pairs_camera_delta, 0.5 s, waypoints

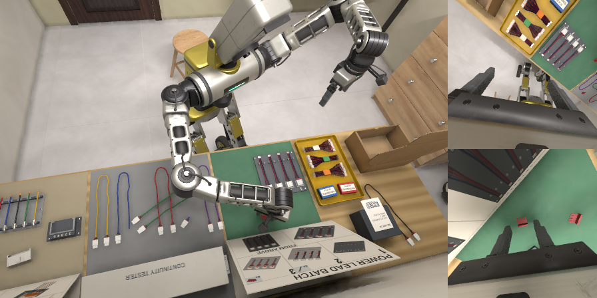R 157 248 887, -8 47 88, -93 -35 10, 46. L 385 -188 826, -8 47 88, -79 51 -34, 110. Base. Camera 914, 8 -47 -88

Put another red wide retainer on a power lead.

R: position x=-1 y=+2 z=+8 rotation rx=+0.1 ry=-0.2 rz=-0.3 grip=-12 | L: position x=+0 y=+0 z=+0 | base forward=+0 left=+0 turn_left=+0.0
